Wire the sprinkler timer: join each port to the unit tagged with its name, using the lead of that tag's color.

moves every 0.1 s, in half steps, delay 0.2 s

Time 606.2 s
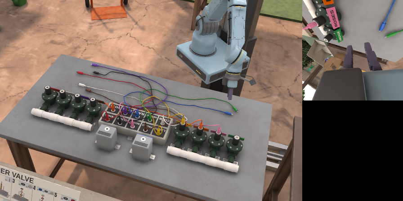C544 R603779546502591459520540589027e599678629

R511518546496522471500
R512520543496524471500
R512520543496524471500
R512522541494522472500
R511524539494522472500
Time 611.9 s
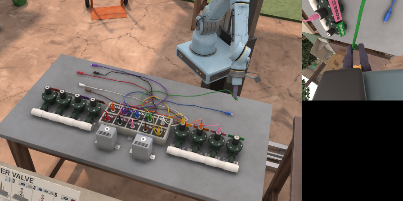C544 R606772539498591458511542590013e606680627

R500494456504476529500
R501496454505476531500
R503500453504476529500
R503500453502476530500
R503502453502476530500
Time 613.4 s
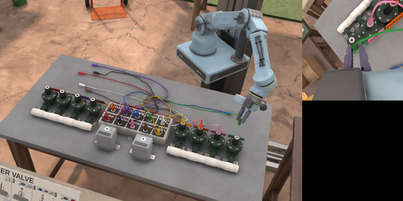C544 R606776500457577453431506572013e622714601

R497524482501496504500
hold
hold
hold
hold
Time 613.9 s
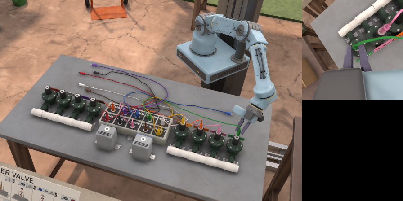C544 R605783494455575451427501569013e622720597

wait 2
R501504502
R500508503
R500512500
R500512500
R500512500
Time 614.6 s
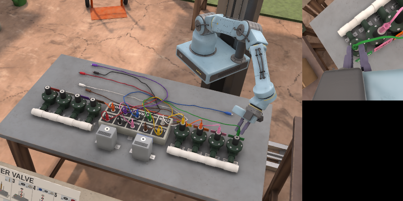C544 R605784495455575451427501569013e622721597

R500510500
R500510500
R500514500
R500518500500500500500
R500522500
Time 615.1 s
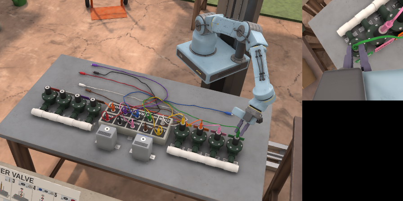C544 R605786495454574451427501569013e622722597

R500528500
R499524498
R499526498
R499526498
R499532498
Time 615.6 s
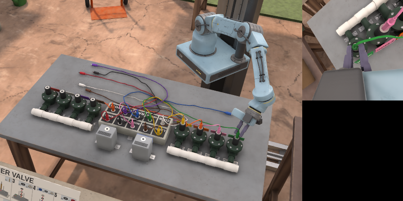C544 R606788495454574450427501569013e623723597

R499536498
R500502497500500500500
R499502498503500498500
hold
hold
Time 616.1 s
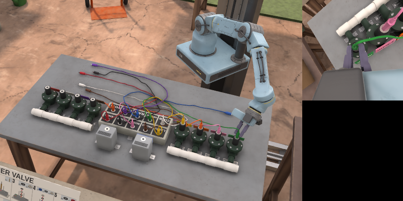C544 R605788495454573450427501569013e623722597

hold
hold
R500500500502500499500
R500498500
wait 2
R500498500500500500513
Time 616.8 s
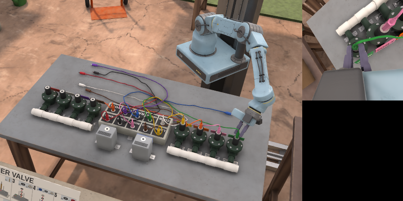C544 R605788495454574451427501568013e623722597

hold
hold
hold
R505490504
R514474509500502497500
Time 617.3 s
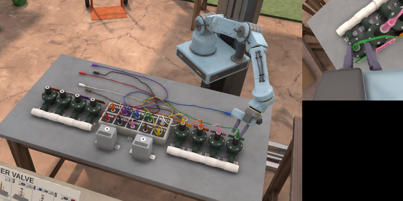C544 R605788495455574451427501568027e623722597

R522452516501504492500
R524432520504508485500
R517432527506514478500
R503456535507516472500
R493482542506518468500
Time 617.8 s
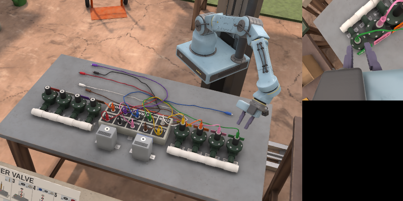C544 R610774499460580455432507573026e621713601

R487496547508518467500
R487504549508518467500
R485508551508518467500
R485512551508518467500
R485514551506518468500
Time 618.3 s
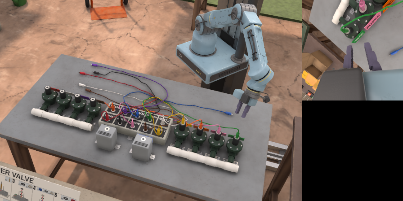C544 R608773512479592466450520584027e611700607

R483516552508518467500
R483516555508518467500
R482518553508518467500
R483518552508518470500
R483518552509518469500
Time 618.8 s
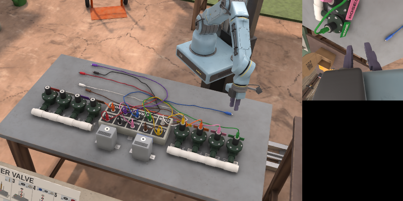C544 R604777527503596474473526593027e598690613

R483520552508518467500
R484520549508518467500
R487522549508518467500
R487522549508518467500
R487524547506518468500
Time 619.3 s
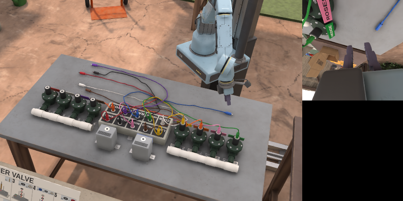C544 R600782540528593478497524597027e583686617

R490528544506518468500
R492530543508518467500
R494534539508518467500
R497538537508518467500
R504544532508518467500
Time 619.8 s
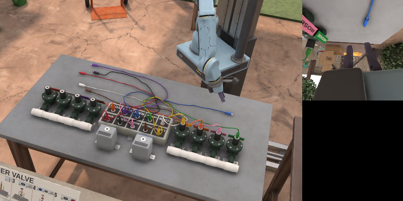C544 R598789552551583476520515597027e565687620

R508550524506516468500
R513554515506514471500
R516550505505512476500
R516536501502508486500
R507518500501504494500
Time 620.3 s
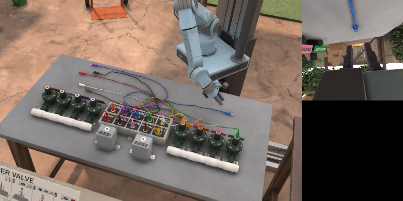C544 R600802558568568472537501593027e544702615

hold
hold
hold
R511508495
R525516490501498502500
R532526486
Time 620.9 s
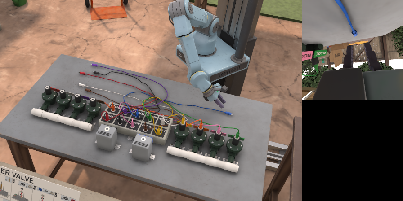C544 R601804557569566471539500592027e541706614

R532530486
R522532489
R512530496
R503524500
R500518500
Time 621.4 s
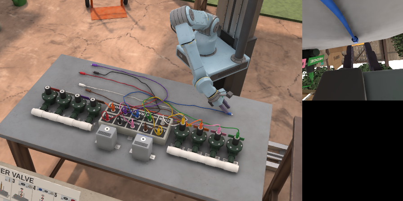C544 R609812554569567472538500593027e543714607

R500512500
R500506500
R500506500500500503474
hold
hold
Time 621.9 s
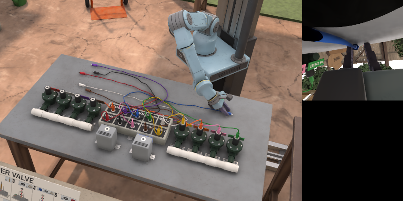C544 R609814554569566472538499593026e542716607

hold
R497506492498500501500
hold
R498506494
hold
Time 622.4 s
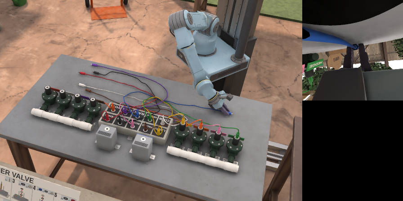C544 R609814555569567473537499593014e542715606

hold
R491484494498498507500
R481460491497494512500
R471438491495490516500
R461432487494488522500
R453430483493484525500
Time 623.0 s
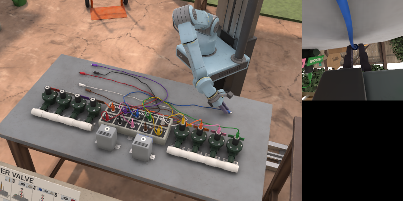C544 R605807554565571474533504594013e550705610

R451432481494482526500
R443434477494482529500
R442440475492484530500
R440442472492482530500
R436444470492480530500
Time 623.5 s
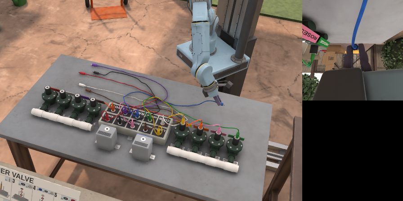C544 R591789548549584478515517597013e565689618

R435448468491482531500
R432454465492482533500
R433460462492480533500
R432466461492480533500
R431472459491482531500
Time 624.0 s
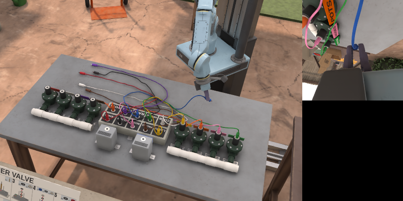C544 R573776539526594478490525596013e571686619

R431478456491482531500
R427482454492480533500
R426486453492480533500
R427490451492482530500
R425494451491480531500
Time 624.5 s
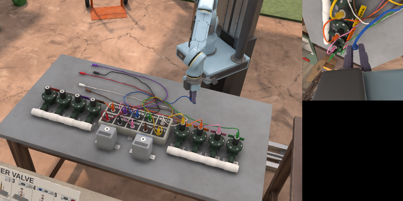C544 R553770527502596473465526590013e571690614

R425498451491480531500
R422498448491480531500
R423504445491482531500
R424506447491482531500
R428510449492482530500
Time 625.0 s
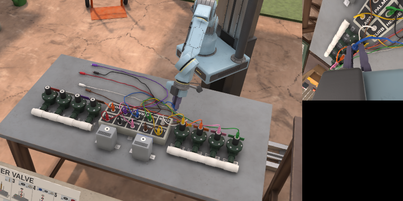C544 R532769513480591464443519580013e567700606

R429512447492482530500
R430516445491482529500
R434520447492484526500
R437530447493486525500
R446538450493488520500
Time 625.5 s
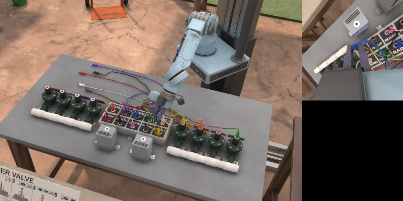C544 R513773499463581454427506568013e561716597

R459540458493490515500
R473538470496494508500
R488524484
R498510494
R503498500500500500500
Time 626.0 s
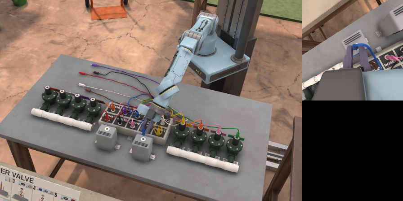C544 R503782490458574448422499562013e555735592

hold
R500500500
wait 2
R500502500
R500506500
R499510498
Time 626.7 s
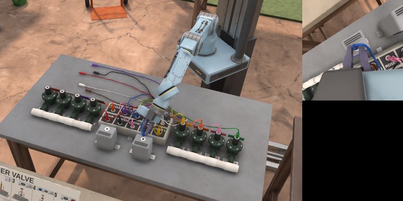C544 R503782490458574448422499562013e555735591

R499510498
R500510500
R498512501
R498512501
R500512500
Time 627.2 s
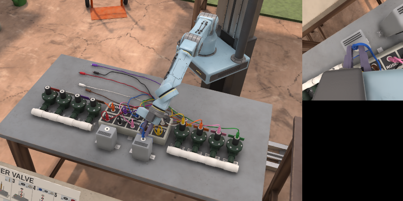C544 R503785490458574448422499562013e555736591

R500510500
R500512500
R500512500
R500518500
R500522500
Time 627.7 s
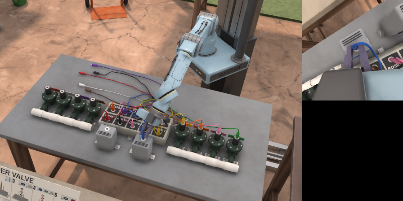C544 R503787490458574448422499562013e555737591

R499526498
R499530498
R499536498
R499540498
R499534498
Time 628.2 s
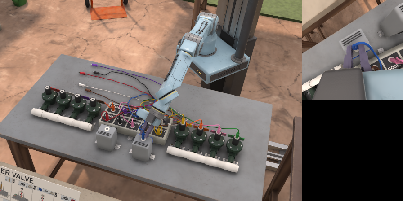C544 R503788490457573447422499562014e555737591

R499534498
R499538498
R499542498
R499504498503500498500
hold
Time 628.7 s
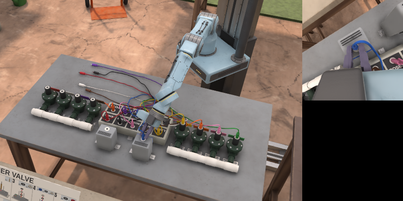C544 R503789490456572446422499562014e556737591

hold
hold
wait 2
R502502499502500499500
R502500499
R502498499
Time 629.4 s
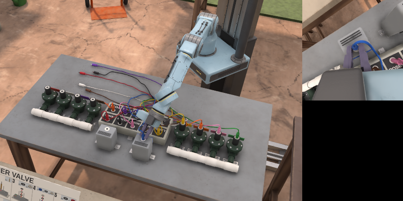C544 R503789490457574448422499562013e555737591

hold
hold
R500498500500500500513
hold
R500500500
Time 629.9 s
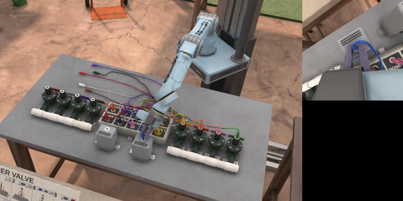C544 R503789490457574448422499562016e555738591

hold
R505492504
R514474512502498499500
R520452517506492501500
R521434519510486503500
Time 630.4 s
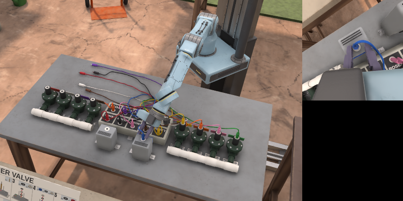C544 R504786491458574448421499562027e556734592

R510434530515480504500
R488452548519476506500
R468472565522472506500
R460490574522470506500
R453498579522470506500
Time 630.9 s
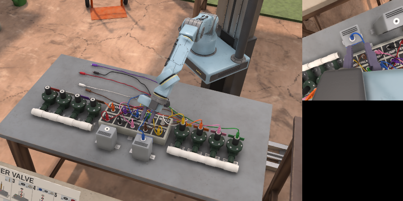C544 R504772501464580451411487544027e553716600

R450502584522472506500
R448506585522472506500
R449508587524470505500
R448510585522472503500
R445510587521472505500
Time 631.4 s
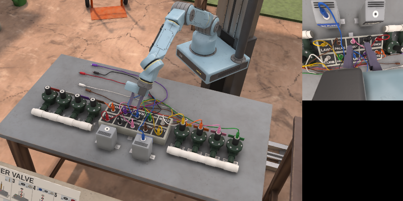C544 R491773524472587459404476514027e541705614

R444510590522470506500
R443512591522470506500
R446512589522472506500
R444514590522472506500
R443514591522472506500
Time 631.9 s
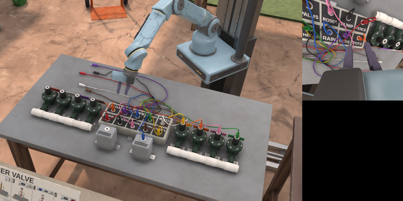C544 R476776548477593470406471482027e530701628

R444514590521472505500
R443514588521470505500
R442514590522470506500
R443514588522472506500
R443516591522472506500
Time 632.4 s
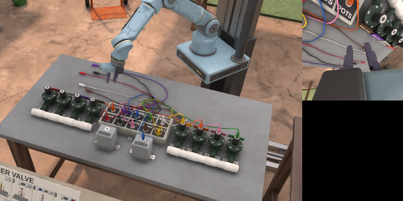C544 R461780573478596483417473451027e521701640

R440516591522470506500
R440518588522470506500
R440518588522472506500
R443520584519472506500
R441520585520472507500
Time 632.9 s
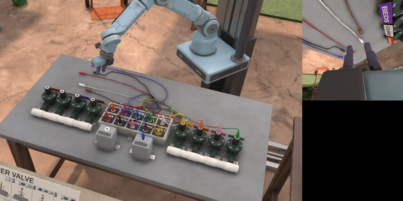C544 R445784598476597496436481426027e514703649

R441524585522472506500
R442526580522470506500
R439530579522470506500
R447530566519476506500
R460526547515480504500
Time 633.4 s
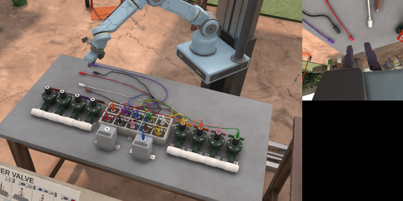C544 R429791620469595507460494408027e507709657

R476518528510488503500
R489508513
R498502501
hold
hold
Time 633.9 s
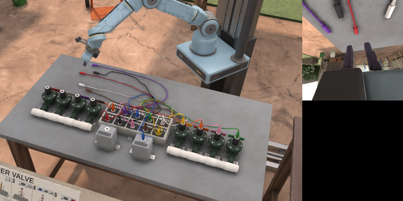C544 R423795627466594511469500405027e504712659

R500506500
R500518500e498520507
R500534500e498536507
R500544500e500544503
R500540500e500540500
R500534500e503536500
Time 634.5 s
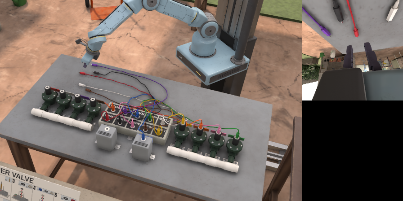C544 R423801627466594511469500405027e503719659

R500518500500498500500e503520500
hold
R500498500
hold
hold
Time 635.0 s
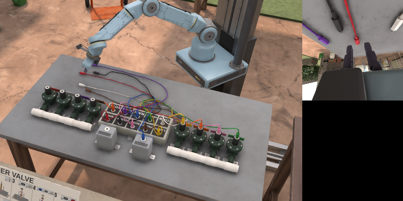C544 R423806627466593511470500405027e504724659

R495516496499502498487
R491532494499504498500
R491542494
R496536498499502498500
R497522500
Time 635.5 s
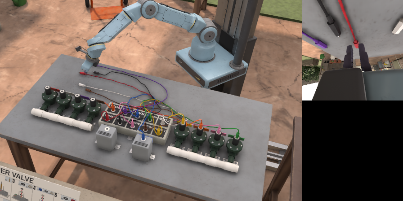C544 R421812626467594511468500405014e501728658

hold
R500500500
hold
hold
R498504501501498502500
R497508500
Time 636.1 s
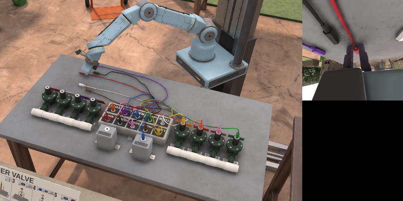C544 R421815626468594511468500405014e500730658

R497510500
R500510500
R500512500
R500500500
hold
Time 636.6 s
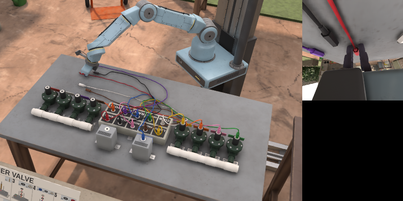C544 R421816626467594511468500405014e500731658

hold
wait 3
R499500498
R499500496502500499486
R499502496
R499502498
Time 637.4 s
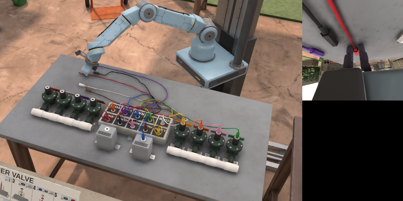C544 R420816626468594511468500405014e500732657

hold
hold
hold
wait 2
R502480496494504499500
R506460491486510498500
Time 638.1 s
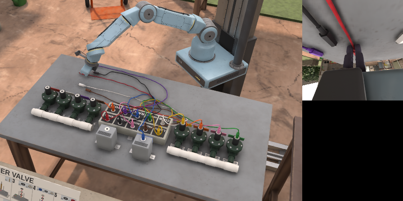C544 R420816626468594511468501405006e500732657

R506444488480512497500
R504446485478514497500
R503446480476516498500
R502450479474516499500
R499450478473516497500
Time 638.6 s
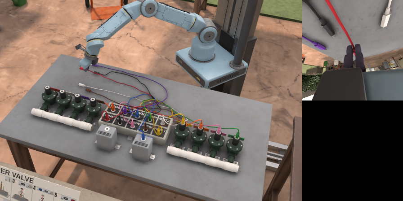C544 R422803622470596498457485411006e502725662

R499452478473516497500
R498452477470518497500
R497452475470518497500
R495452476470520497500
R496452474469520495500
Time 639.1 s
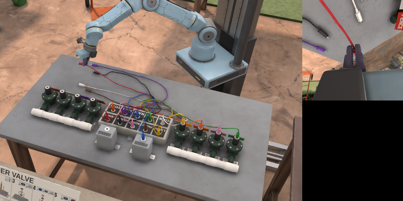C544 R421790616471593478443465426006e503721668

R494456475468520496500
R491458474468520496500
R491464474470520497500
R488466474469520498500
R486468473468520496500
